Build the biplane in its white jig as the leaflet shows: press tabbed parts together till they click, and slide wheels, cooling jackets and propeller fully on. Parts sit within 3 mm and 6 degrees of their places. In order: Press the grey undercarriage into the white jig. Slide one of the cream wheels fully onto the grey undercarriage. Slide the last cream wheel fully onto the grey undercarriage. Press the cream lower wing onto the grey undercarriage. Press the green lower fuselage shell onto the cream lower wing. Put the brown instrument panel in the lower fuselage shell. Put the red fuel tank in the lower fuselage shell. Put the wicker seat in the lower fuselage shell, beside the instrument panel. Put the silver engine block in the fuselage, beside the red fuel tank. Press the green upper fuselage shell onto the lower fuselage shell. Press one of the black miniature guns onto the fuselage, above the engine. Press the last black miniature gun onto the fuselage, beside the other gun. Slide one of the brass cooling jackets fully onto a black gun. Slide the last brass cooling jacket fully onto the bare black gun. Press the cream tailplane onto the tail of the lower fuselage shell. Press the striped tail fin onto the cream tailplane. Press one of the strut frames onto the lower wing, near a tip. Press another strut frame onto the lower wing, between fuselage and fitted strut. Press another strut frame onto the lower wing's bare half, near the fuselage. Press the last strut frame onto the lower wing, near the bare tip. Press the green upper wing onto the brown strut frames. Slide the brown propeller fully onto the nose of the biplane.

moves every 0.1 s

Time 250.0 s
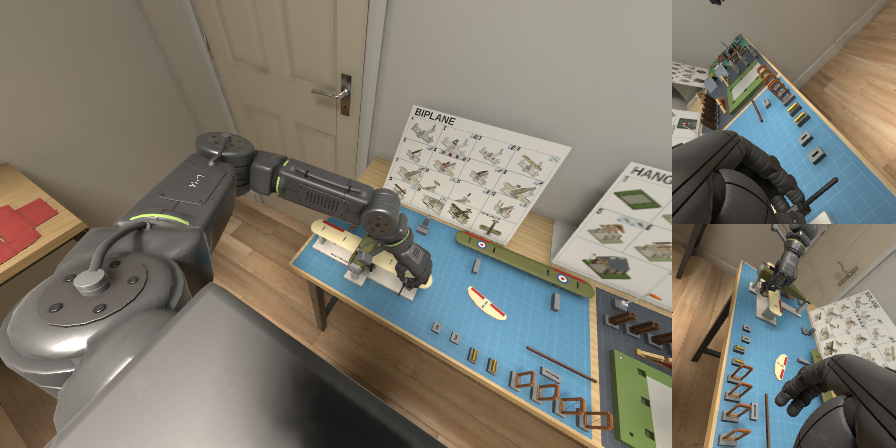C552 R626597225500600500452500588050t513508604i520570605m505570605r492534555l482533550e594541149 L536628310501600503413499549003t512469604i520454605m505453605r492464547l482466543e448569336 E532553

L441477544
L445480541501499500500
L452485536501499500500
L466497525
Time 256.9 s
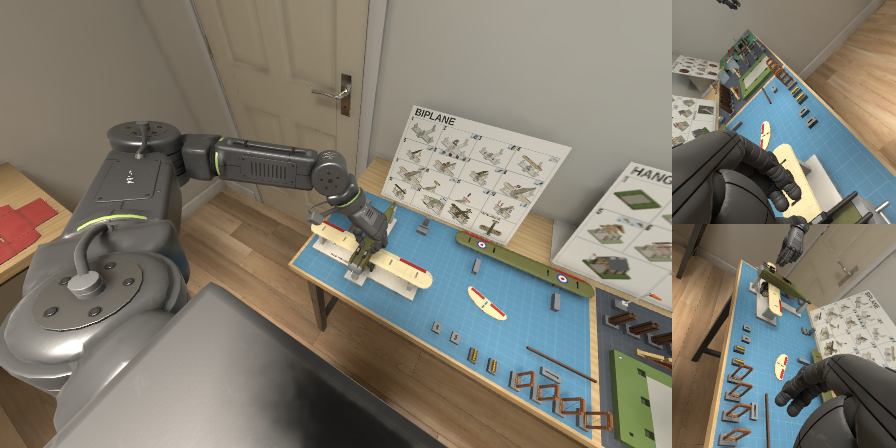C552 R626597225500600499452500588050t513508604i520570605m505570605r492534555l482533550e595541149 L516618325502600506411499546012t513473605i520447606m505449605r492467555l482467550e423561331 E532553

Lt499523502i497476502m499515480
Lt500532499i494469498m499515467
Lt500529497i495474496m501507466
Li496485496m501501481
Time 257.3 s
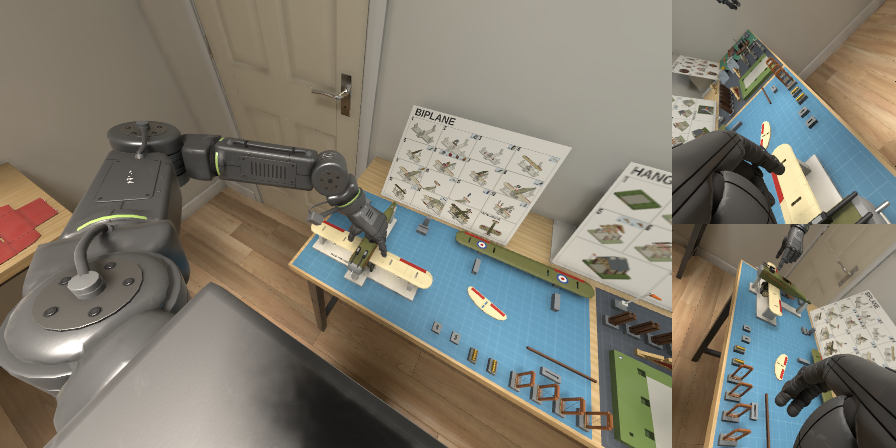C552 R626597225500600499452500588050t513508604i520570605m505570605r492534555l482533550e595541149 L516618325502600506411499546049t512502605i515417606m505465572r492467555l482467550e423561331 E532553

Lm501500492
Lm500500496
Li499498499m500499497
hold
hold
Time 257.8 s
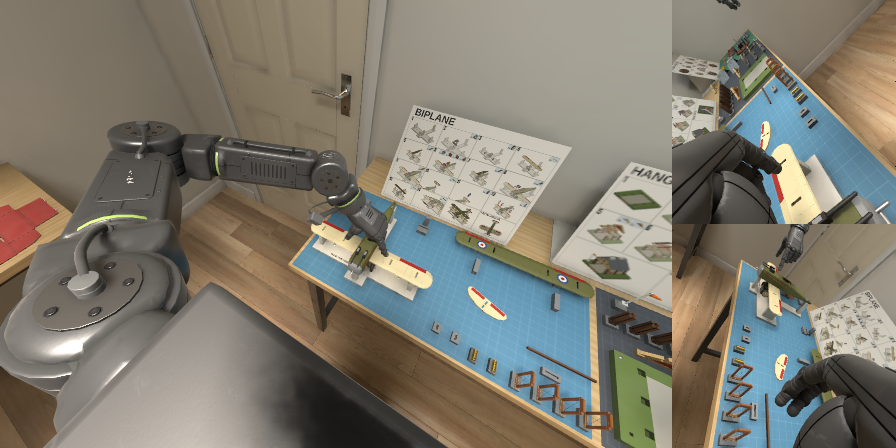C552 R626597225500600499452500588050t513508604i520570605m505570605r492534555l482533550e595541149 L516618325502600506411499546059t512510603i513414605m505463563r492466555l482467550e423561331 E532553

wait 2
L503501496t501492501i500505500
L509503492t501488497i500511493
L518508484498500501500t500486491i500511490
L528513476497501501500t500488487i500508487e532508511
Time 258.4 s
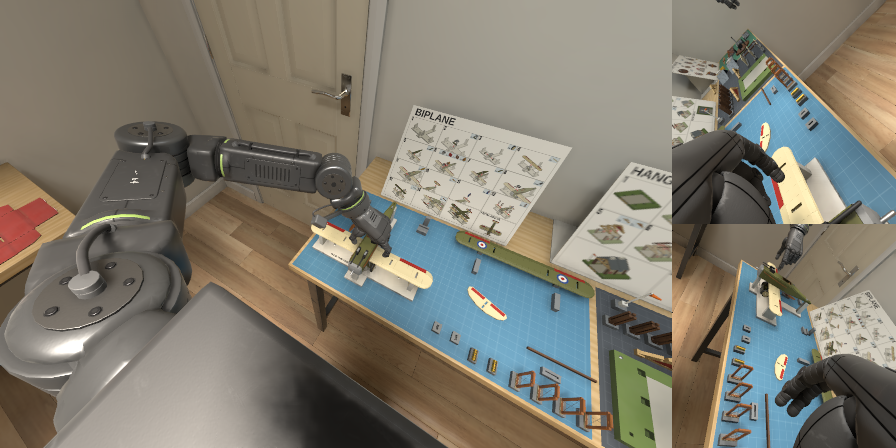C552 R626597225500600499452501588050t513508604i520570605m505570605r492534555l482533550e595541149 L517619324502600506411499546044t513500603i513425604m505463563r492466555l482467550e425562332 E532553

L539518466496501502500t500490490i500507491e546513513
L547520460496502502500t501489494i501510495e556517512
L551522455496502502500t501489498i501510498e562520509
L553523454496501502500t501490499i501509499e566522504
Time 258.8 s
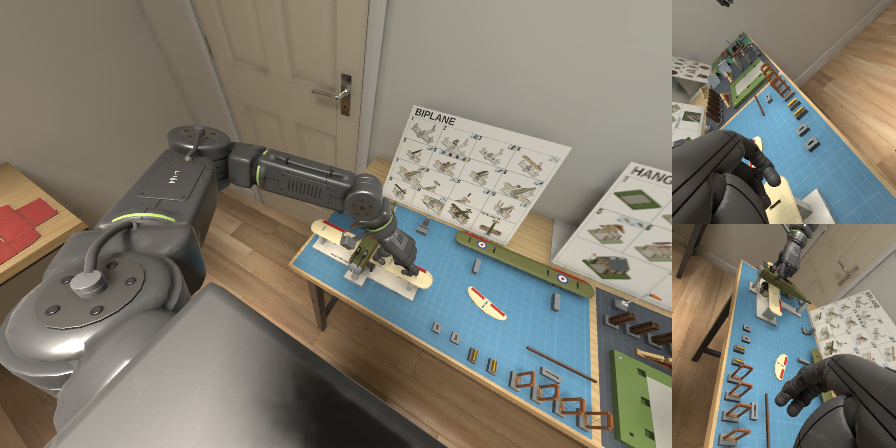C552 R626597225500600499452501588050t513508604i520570605m505570605r492534555l482533550e594541149 L532626312499600501412499548022t514484591i514437592m505463563r492466555l482467550e441566336 E532553

L553524452496501502500t500491500i501510500e567522499
L554524452495501501500t500494500i500505500
L554524452495502501500t500496500i500505500
L554524453495502501500t500503499i501504499
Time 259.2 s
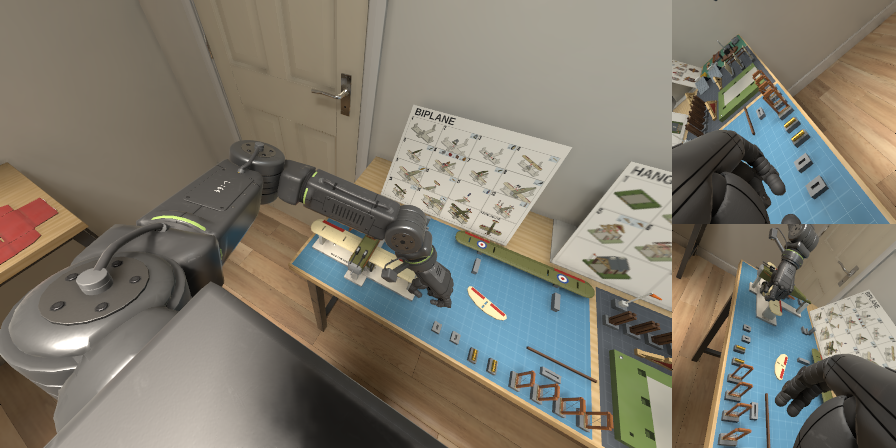C552 R626596225500600499452501588050t513508604i520570605m505570605r492534555l482533550e594541149 L547632299496600496413499549009t514476591i514445592m505463563r492466555l482467550e463574335 E532553

L554524453495502501500t500496497i502512495m500500498r500499499l501500499
L553524454496501502500t501500500i500501500m500500499r500500501l501500500
L548522457496501501500t500498501i499497502m500500501e557518469
L542519462497501501500t500500501m500500501l500500501
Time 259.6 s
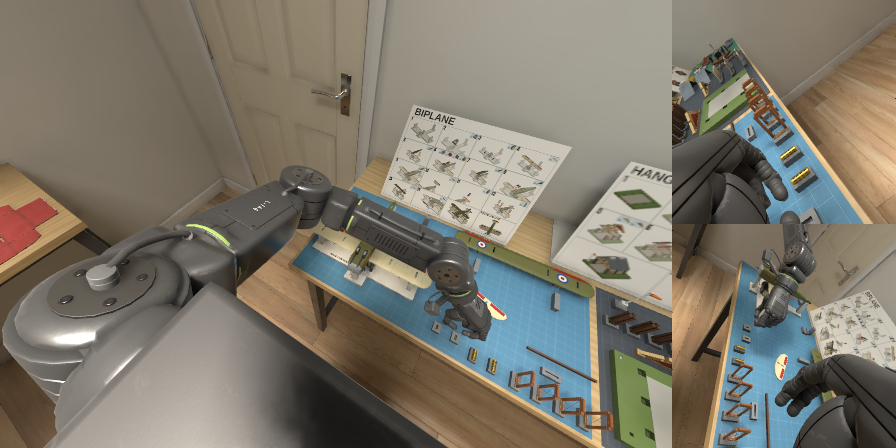C552 R626596225500600499452501588050t513508604i520570605m505570605r492534555l482533550e594541149 L565641284493599491414499551005t515474590i515451590m505463561r492466555l483467549e483581326 E532553

L532513472497501500500
L522509481i500499500
L511504489
hold
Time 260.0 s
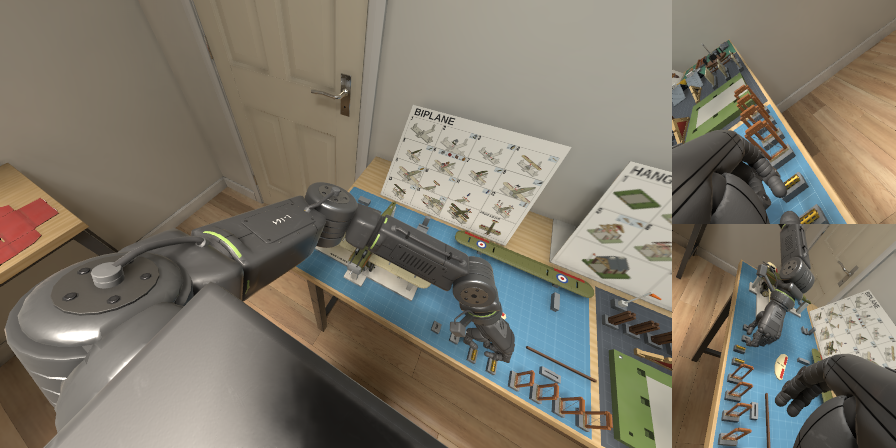C552 R625597225500600499452500588050t513508604i520570605m505570605r492534555l482533550e594541149 L575645275492599488415500552006t514474590i515447592m505463562r492466556l482467550e492584320 E532553

hold
hold
hold
L499501500
L499503500
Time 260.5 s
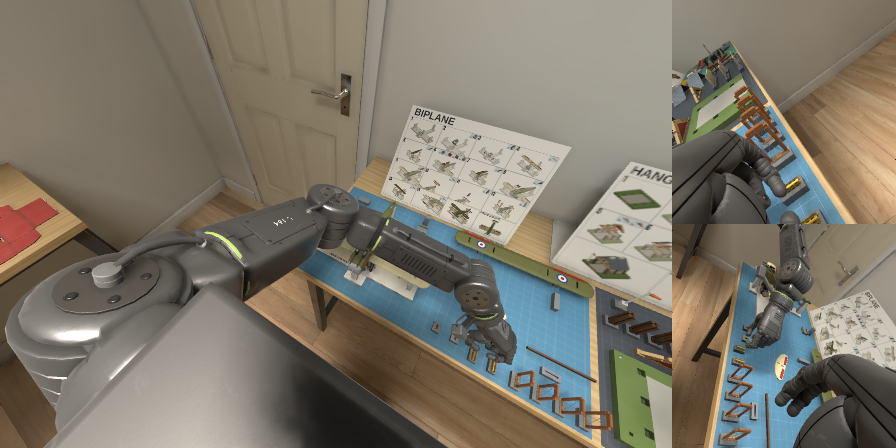C552 R626597225500600499452500588050t513508604i520570605m505570605r492534555l482533550e594541149 L576646274493599488415500552006t514474590i515447592m505463562r492466556l482467550e493585319 E532553

L499504500500499500500
L499505500
L499507500
L499510500
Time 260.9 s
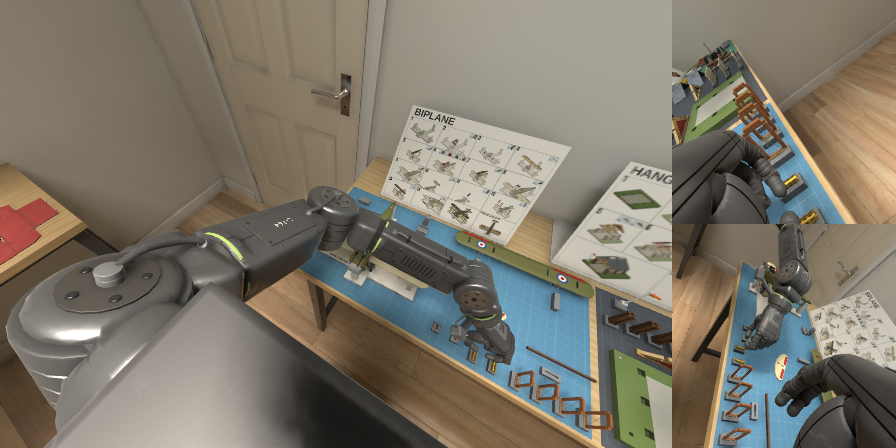C552 R626597225500600499452500588050t513508604i520570605m505570605r492534555l482533550e594541149 L576647274492599487414500551006t514474590i515447592m505463562r492466556l482467550e493586319 E532553

L499514500
L499517500
L498517500
L498515499
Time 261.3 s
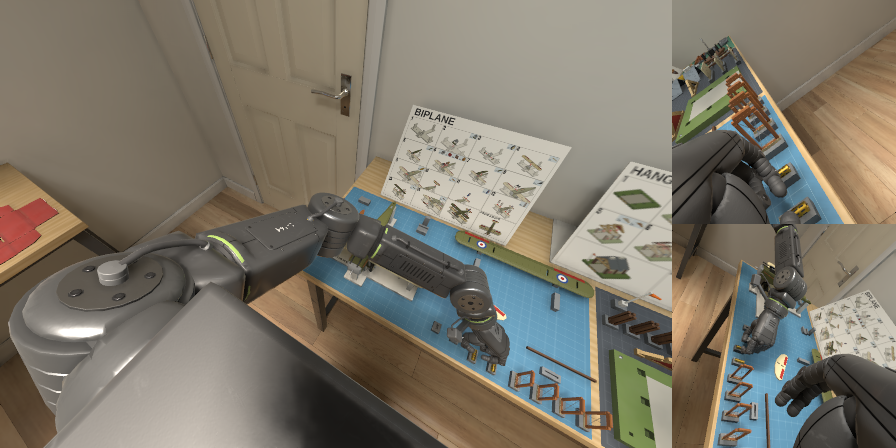C552 R626597225500600499452500588050t513508604i520570605m505570605r492534555l482533550e594541149 L576652274492599487414500551006t514474590i515447592m505463562r492466556l482467550e493588317 E532553

L498510500
hold
hold
hold
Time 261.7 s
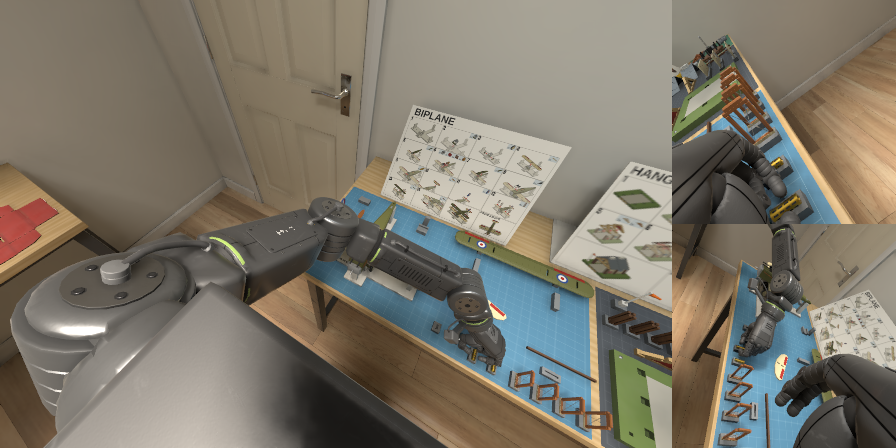C552 R626597225500600499452500588050t513508604i520570605m505570605r492534555l482533550e594541149 L576655274492599487414500551006t514474590i515447592m505463562r492466556l482467550e493590316 E532553

hold
Lt500498500i500503500
Lt500495500i500505500
Li500505500
Li501505500
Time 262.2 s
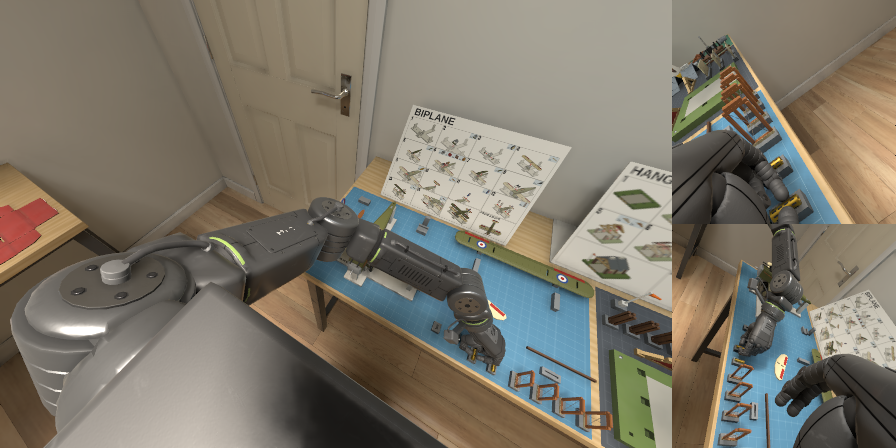C552 R626597225500600499452500588050t513508604i520570605m505570605r492534555l482533550e594541149 L576655274492599487414500551000t514470590i515451592m505464562r492466556l482467550e493590316 E532553

Lt500498500i501505499
Lt500498500i501505499
Lt500501499i500502499r500500499
Lt501498498i501504498m500500498r500500498l500500498
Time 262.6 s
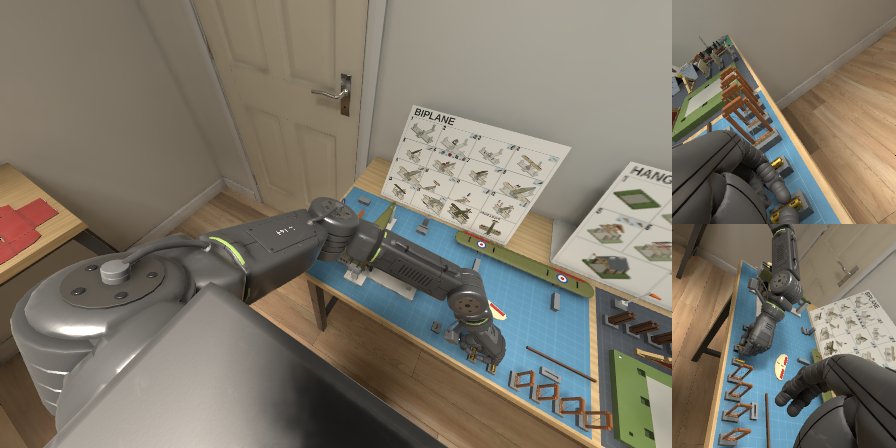C552 R626597225500600499452500588050t513508604i520570605m505570605r492534555l482533550e594541149 L576655274492599488414500551000t514470591i516454592m505464562r492466555l482467550e493590316 E532553

Lt501497497i501504497m500500497r500500497
Lt501495498i501504498
Lt500495498m500500497r500500497l501500498
hold
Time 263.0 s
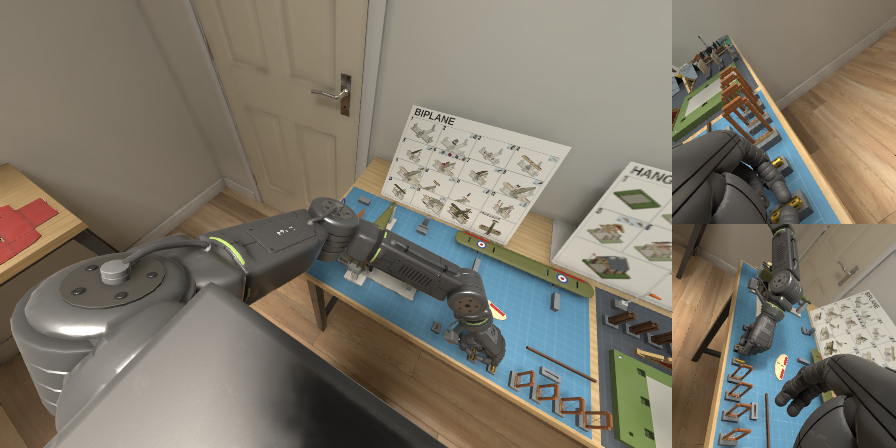C552 R626597225500600499452500588050t513508604i520570605m505570605r492534555l482533550e594541149 L576655274492599488414500551000t515470590i516454592m505463558r492467552l483467547e493590316 E532553

L499498500m500500497r500500498l500500498
L499497500r500500498l500500498
L499496500
L499493499m500500498r500499498l500499498
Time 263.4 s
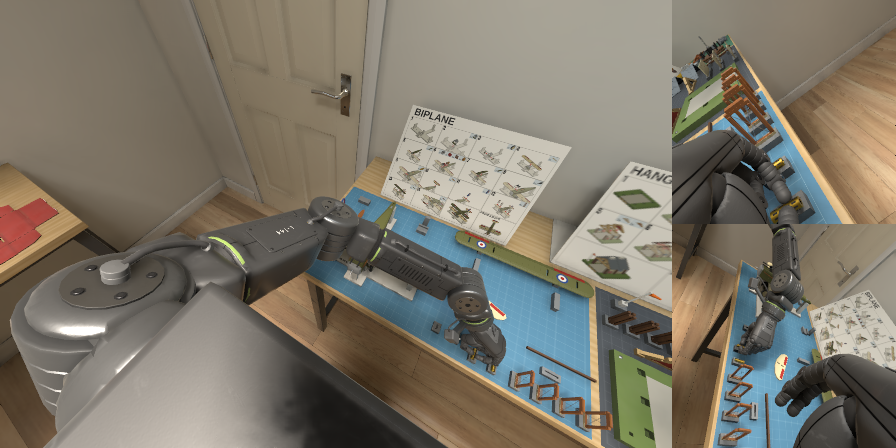C552 R626597225500600499452500588050t513508604i520570605m505570605r492534555l482533550e594541149 L576654275493599488414500551000t515470590i516454592m505463556r492467550l482467545e493589316 E532553

L499489499
L499482499
L499477500
L499477500i500505497m500499499r499499499
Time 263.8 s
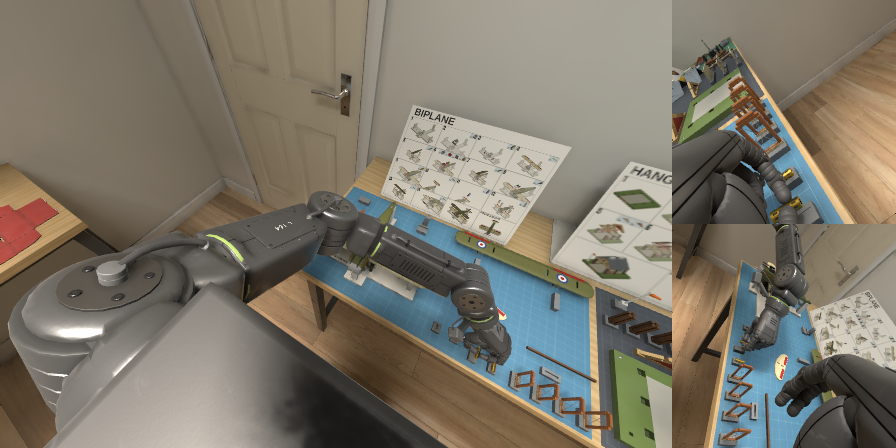C552 R626597225500600499452500588050t513508604i520570605m505570605r492534555l482533550e594541149 L576649274493599488414500551000t515470590i516454592m505463555r492466549l482466544e493587318 E532553

L499481500
L498488500
hold
hold
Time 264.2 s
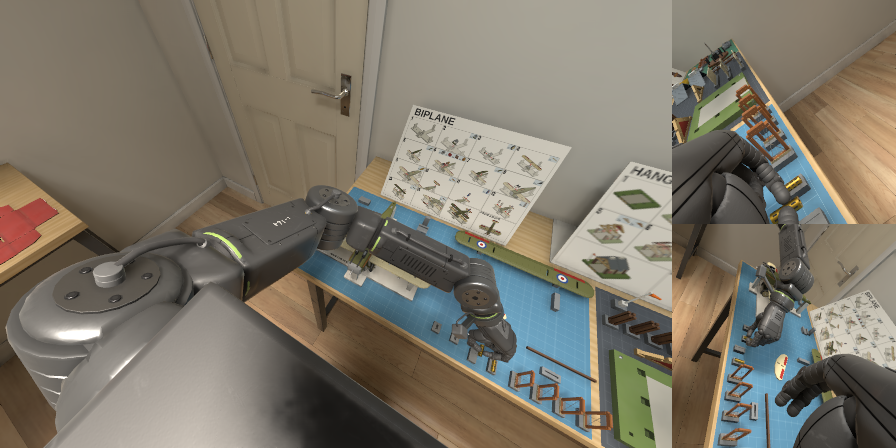C552 R626597225500600499452500588050t513508604i520570605m505570605r492534555l482533550e594541149 L576645274493599488414500551000t514470590i515454592m505462554r491465548l482466544e492585319 E532553

L499498499
hold
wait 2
L494496502e499495504
L489493505500500501500
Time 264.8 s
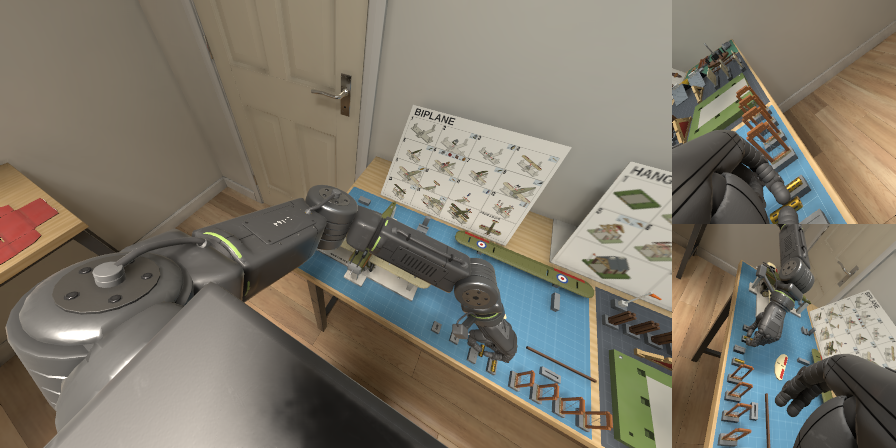C552 R626597225500600499452500588050t513508604i520570605m505570605r492534555l482533550e594541149 L576645274492599488414500551000t514470590i515454592m505462554r491465548l482466544e492585320 E532553

L479485510501500502500
L469479516
L457474523502500504500
L447473528503499506500
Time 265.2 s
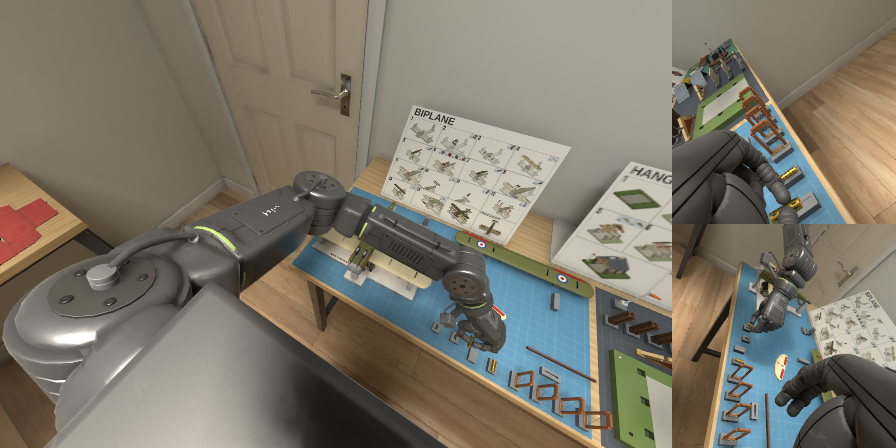C552 R625597225500600499452500588050t513508604i520570605m505570605r492534555l482533550e594541149 L567639279491599489414498551000t514470590i515454592m505462554r491465548l482466544e485581326 E532553

L440476531504499509500e455474528
L436481533505499510500e453472525
L434485534505500512500
L434487535505500512500
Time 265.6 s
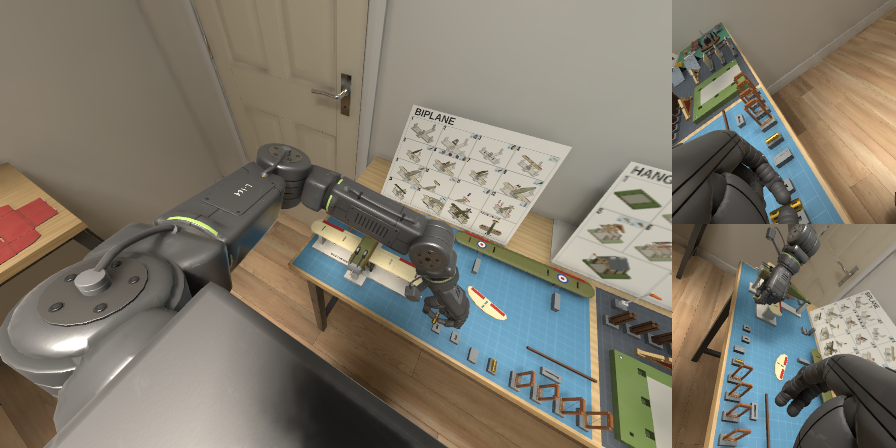C552 R626596225500600500452500588050t513508604i520570605m505570605r492534555l482533550e594541149 L548633289482598494414487550000t514470590i516454592m505462554r491465548l482466544e470572334 E532553

L433487535505500513500
L433488536505499513500
L433488536505499513500
L434489535505500513500e449477502
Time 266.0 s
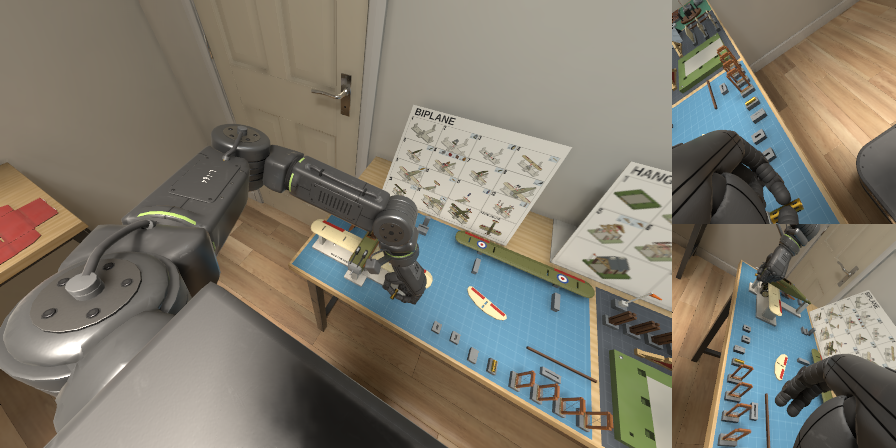C552 R626596225500600500452500588050t513508604i520570605m505570605r492534555l482533550e594541149 L530629300471596498416475548000t514470590i516454592m505462554r491465548l482466544e453566337 E532553

L439491532505500512500
L447495528504500510500
L464503521503500508500
L480510514502500505500
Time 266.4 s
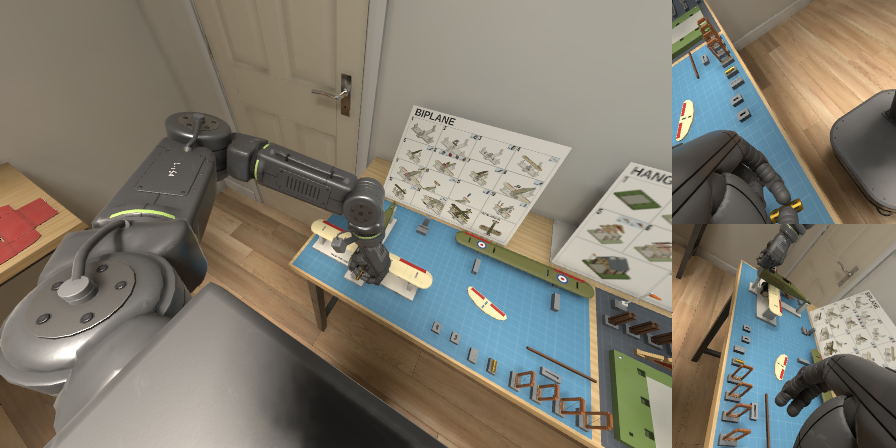C552 R626597225500600500452500588050t513508604i520570605m505570605r492534555l482533550e595541149 L511627310460592503419464546000t514470590i516454592m505462554r491465548l482466544e439561337 E532553

L491510507
L497507503
hold
hold
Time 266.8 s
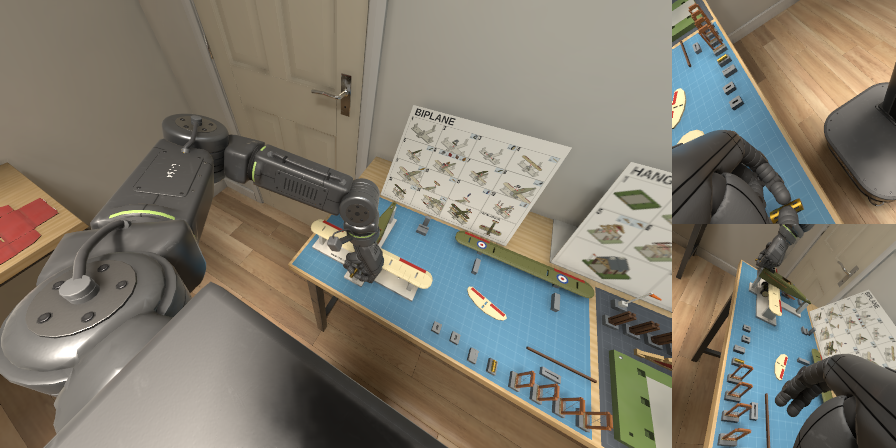C552 R626597225500600499452500588050t513508604i520570605m505570605r492534555l482533550e594541149 L508630312457590504420460546000t514470590i516454592m505462554r491465548l482466544e439561336 E532553

hold
L499500500499498502500
L500500501497495503500
L500500501496493504500
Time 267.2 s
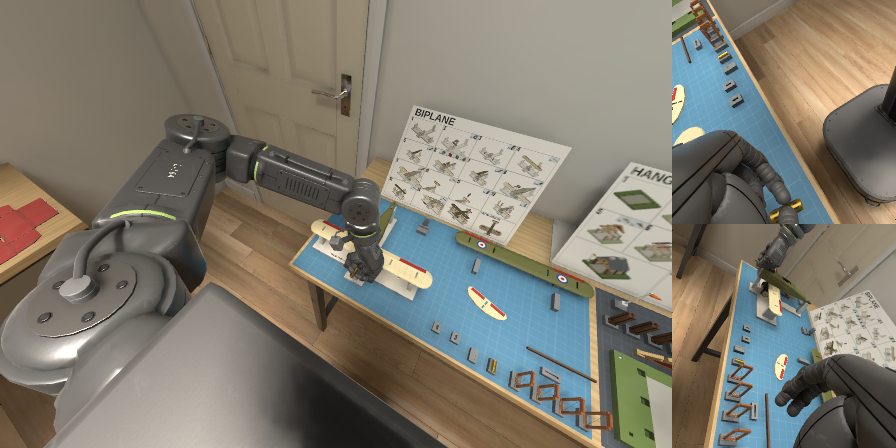C552 R626597225500600499452500588050t513508604i520570605m505570605r492534555l482533550e594541149 L508630313455589501420459544000t514470590i516454592m505462554r491465548l482466544e439562337 E532553

L500500501495493505500
L500501501495493505500
L500501501495493505500
hold
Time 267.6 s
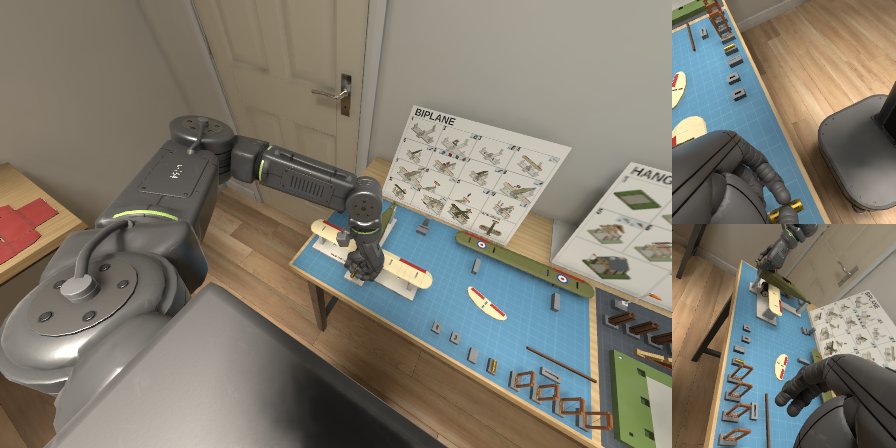C552 R626597225500600499452500588050t513508604i520570605m505570605r492534555l482533550e594541149 L508630313451587494419457541000t514470590i516454592m505462554r491465548l482466544e441562337 E532553

hold
hold
hold
L499498500498499500500
L500496501497498500500
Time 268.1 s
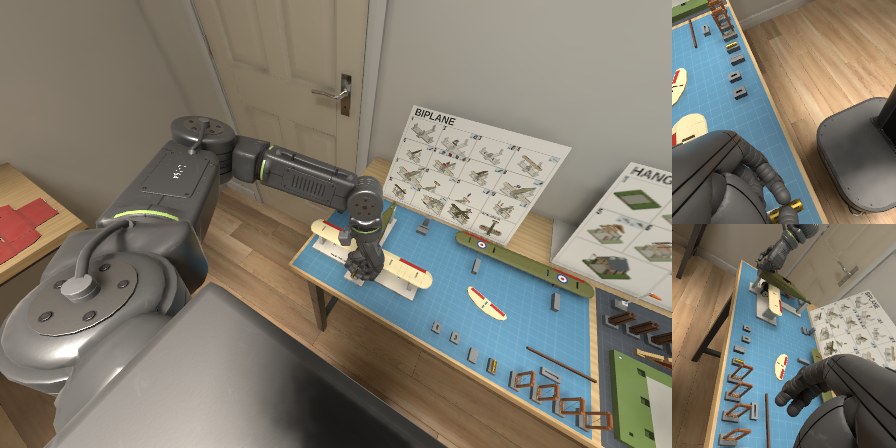C552 R626597225500600499452500588050t513508604i520570605m505570605r492534555l482533550e594541149 L508630313450586491419457539000t514470590i516454592m505462554r491465548l482466544e441562337 E532553

hold
L500498501498499500500
L499499500
hold
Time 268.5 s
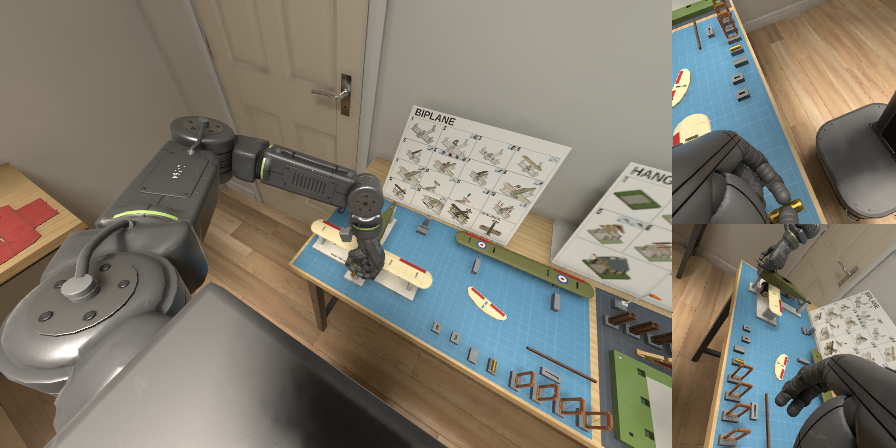C552 R626597225500600499452500588050t513508604i520570605m505570605r492534555l482533550e594541149 L508629313450586488418458539000t514470590i516454592m505462554r491465548l482466544e441562337 E532553

hold
L498500499504501503500
L497500498507501506500
L498500498507501505500
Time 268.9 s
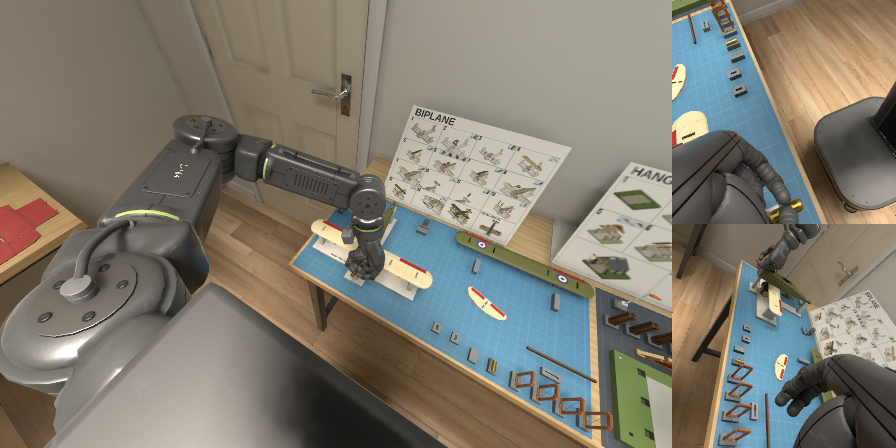C552 R626597225500600499452500588050t513508604i520570605m505570605r492534555l482533550e595541149 L508629313447585490420455539000t514470590i516454592m505462554r491465548l482466544e442562337 E532553

L499500498505500503500
L499500500
L500500502
L500500503
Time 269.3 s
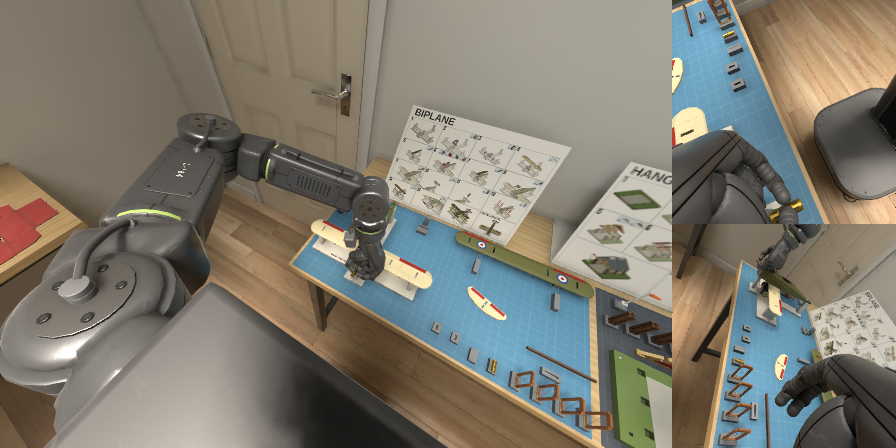C552 R626597225500600499452500588050t513508604i520570605m505570605r492534555l482533550e594541149 L508630313445583494421451537000t514470590i516454592m505462554r491465548l482466544e444562337 E532553

L501500503
hold
L500499501
hold
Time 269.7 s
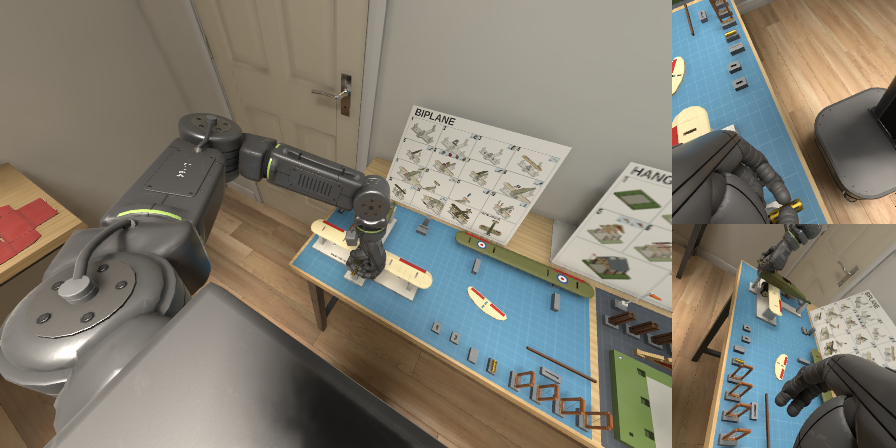C552 R626597225500600499452500588050t513508604i520570605m505570605r492534555l482533550e594541149 L509630314445583494421451537000t514470590i516454592m505462554r491465548l482466544e444562337 E532553

hold
L501500503t502495497i501504498
L503500506500501499500
L504500509500501498500
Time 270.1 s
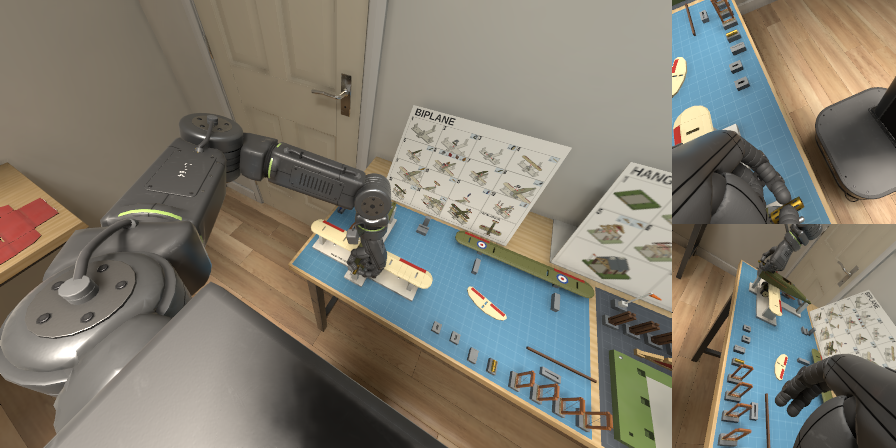C552 R626597225500600499452500588050t513508604i520570605m505570605r492534555l482533550e594541149 L509630315445584494421451537000t515470590i516454592m505462554r491465548l482466544e445562337 E532553

L504500510e503497501
L504500510500500498500
L505499510500500498500
L505499509
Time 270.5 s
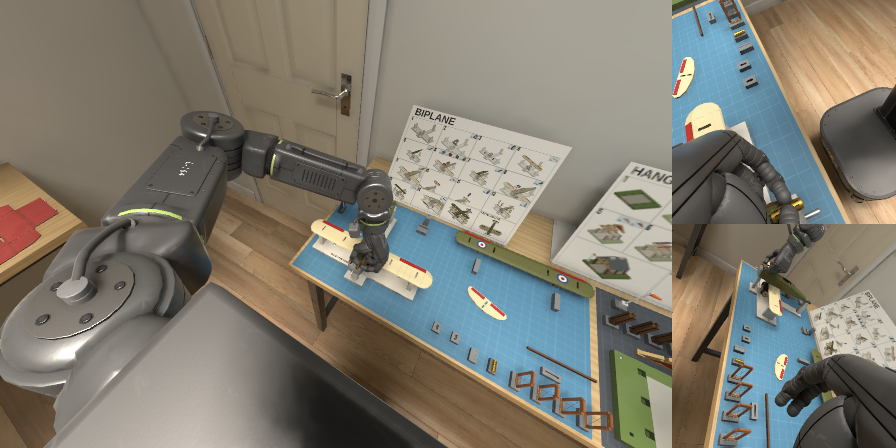C552 R626597225500600499452500588050t513508604i520570605m505570605r492534555l482533550e594541149 L511629318447585494420453537000t515470590i516454592m505462554r491465548l482466544e445561338 E532553

L504500508
L503500507501500499500
L502500505
L501499503
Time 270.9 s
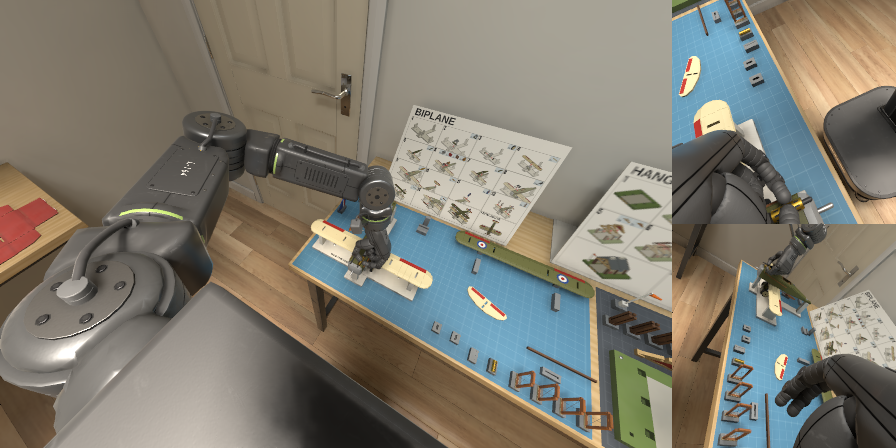C552 R626597225500600499452500588050t513508604i520570605m505570605r492534555l482533550e594541149 L513630321448585495420453537000t516470590i516454592m505462554r491465548l482466544e446561338 E532553

L500499502t500496498
hold
hold
hold
E498500
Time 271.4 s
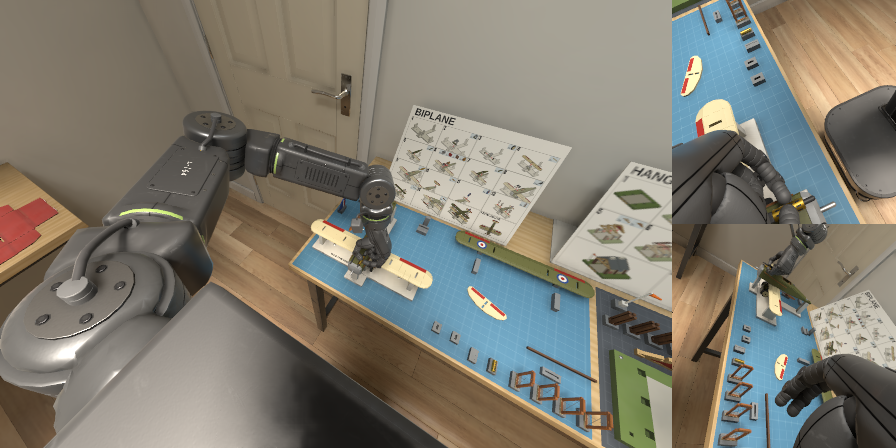C552 R626597225500600499452500588050t513508604i520570605m505570605r492534555l482533550e594541149 L513629321448585495420453537000t516470590i516454592m505462554r491465548l482466544e446561338 E532553

E482504
E453510
E418517
E390523
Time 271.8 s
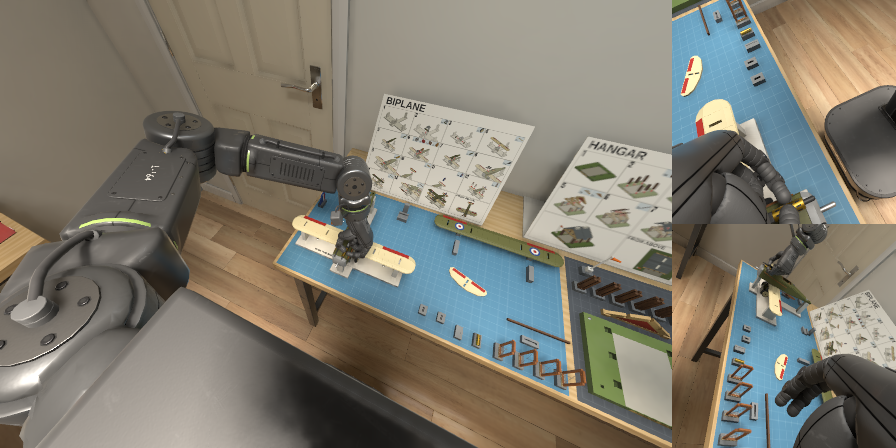C554 R625596246500600499439500579050t513508604i520570605m505570605r492534555l482533550e606540166 L498629323449585487415453524000t516470590i516454592m505462554r491465548l482466544e430560329 E523554

E377526
E381525
E403520
E438513
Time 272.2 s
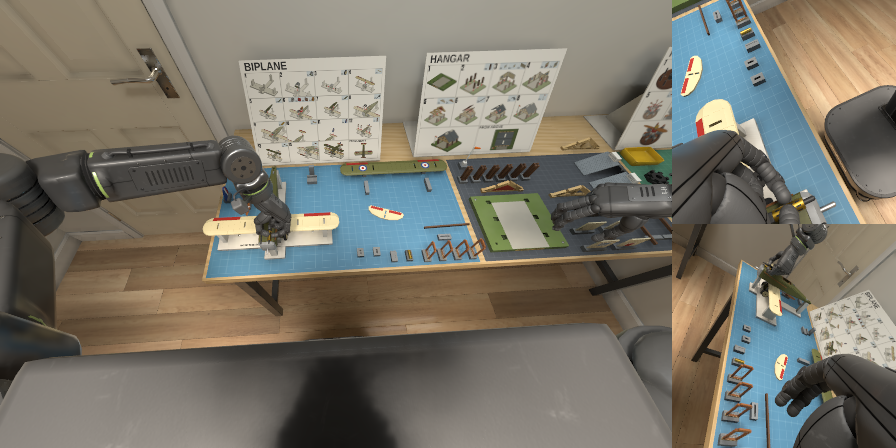C560 R606594302500600500411500545050t513508604i520570605m505570605r492534555l482533550e624539221 L458627315460585466413453484000t516470590i516454592m505462554r491465548l482466544e394559291 E497560

hold
hold
hold
hold
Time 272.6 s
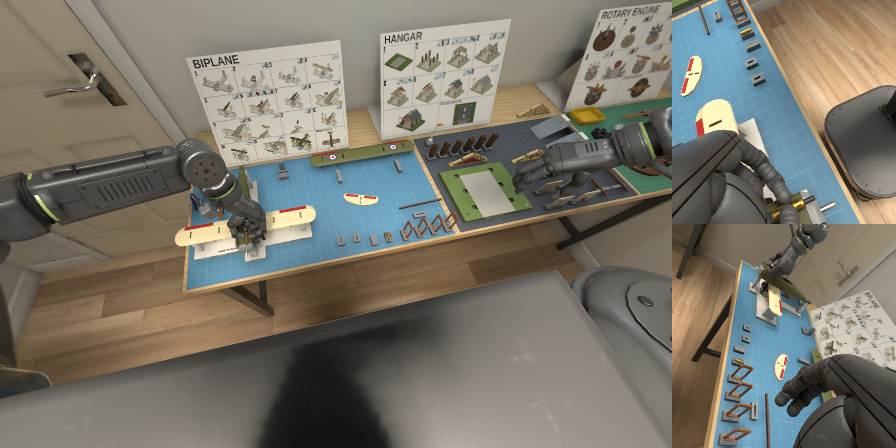C561 R594594318500600500405500530050t513508604i520570605m505570605r492534555l482533550e624538242 L446627309466585460417453471000t516470590i516454592m505462554r491465548l482466544e386558275 E488562

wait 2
L500500499t499497499
L500500498t500499500i500502499
Lt500501500i500499500
L500499498i500498500
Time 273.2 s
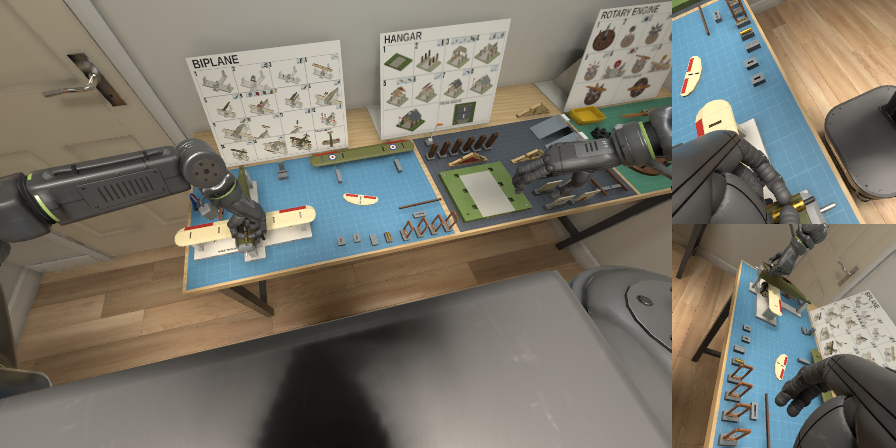C561 R594594318500600500405500530050t513508604i520570605m505570605r492534555l482533550e624538242 L446627308466585460417453471000t515470590i516454592m505462554r491465548l482466544e386558275 E488562

L501494501t500502500i500497500
L504489504t500505500i499493500m500501503r500500501l500500501
L512483508500501499500t499503500m500500505l501502502e508486512
L522482510501501498500i499497499m500500505r500501505l500501505e514484518
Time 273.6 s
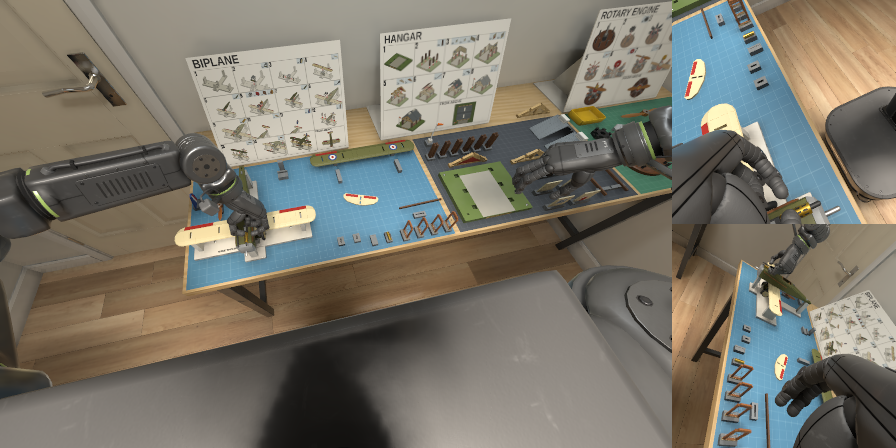C561 R594594318500600500405500530050t513508604i520570605m505570605r492534555l482533550e624538242 L447624310466585460416453471006t515474590i515448592m505463556r491465549l482466545e387557276 E488562

L539490510503502495500m500500505r500500504l500501504e521492523
L554502509504502492500r500500503e526503525
L565512507505503490500m500500503r500500502l500500502e532518526
L570517506506503489500
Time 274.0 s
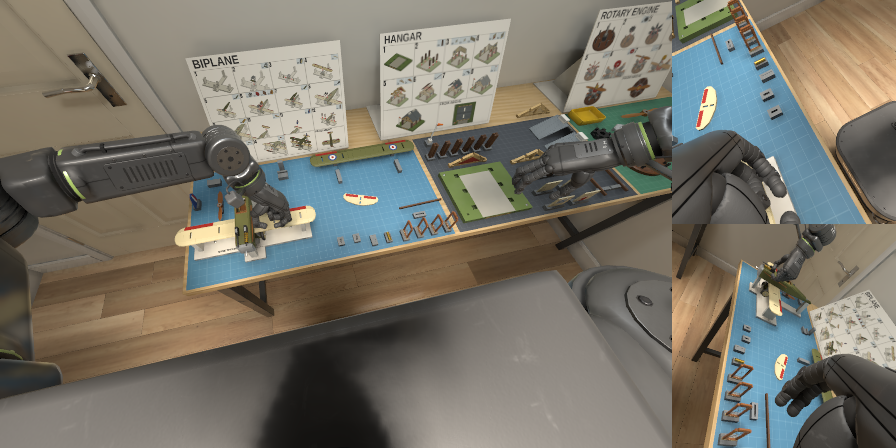C561 R594594318500600500405501530050t513508604i520570605m505570605r492534555l482533550e624538242 L462623313471589464413460472006t514474590i515447591m505463561r491466553l482467549e395556284 E488562

L572519506507503489500r500500502
L573519506507503488500
L574520505507503488500
L574520505507504488500r500501501
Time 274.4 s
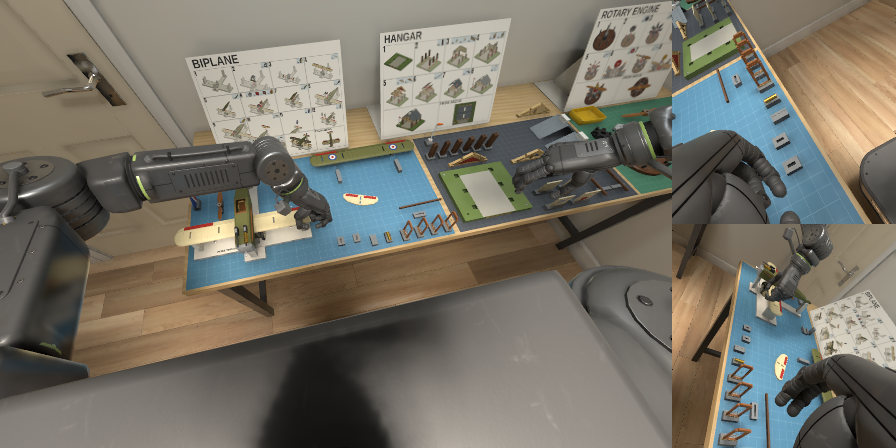C561 R594593318500600500405501530050t513508604i520570605m505570605r492534555l482533550e624538242 L483628316479593470408470473006t514474590i515447591m505463562r491466555l482467550e408564291 E488562

L573520505507504488500e550525515
L573519505507503488500e552524512
L573519505508503488500e553524508
L572519506508503488500e555524505
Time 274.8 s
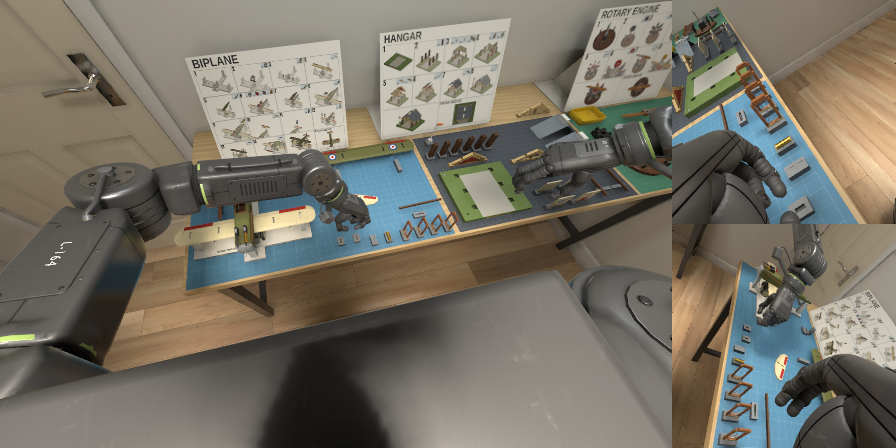C561 R593594318500600500405501530050t513508604i520570605m505570605r492534555l482533550e624538242 L510636319491597477404485475006t514474590i515447591m505463562r492467556l482467550e425572296 E488562

L566518505507503489500
L557516504506502490500
L543511503505502492500e536523493
L530508502e526520492
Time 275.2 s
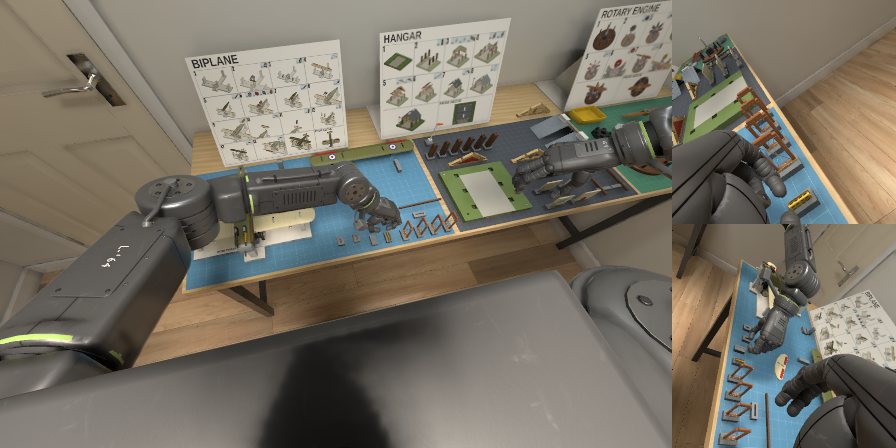C561 R593594318500600500405501530050t513508604i520570605m505570605r492534555l482533550e623538242 L528641320500599483403496478006t514474590i515447591m505463562r492467556l482467550e440579296 E488562

L516504500
L507502499
hold
hold
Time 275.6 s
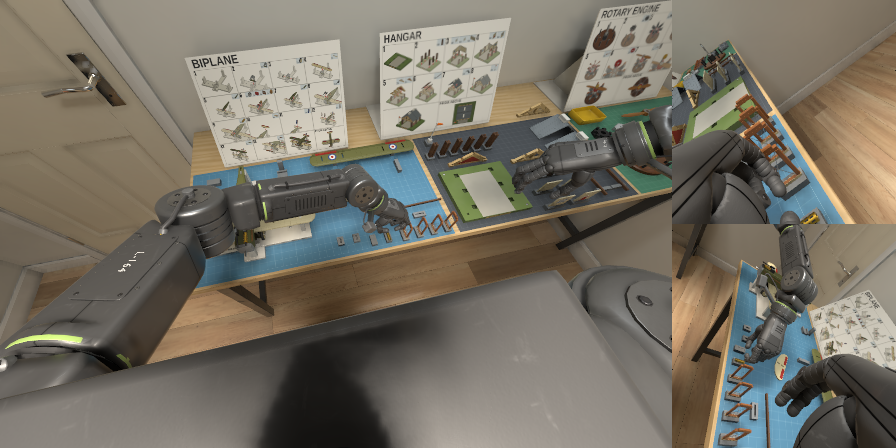C561 R593593318500600500405500530050t513508604i520570605m505570605r492534555l482533550e624538242 L534642321502599485402499478006t514474590i515447591m505463562r492467556l482467550e443582294 E488562

hold
L500501499501500499500
L499502499e501507496
L499504500501499499500e501510494
L498505500e502512493
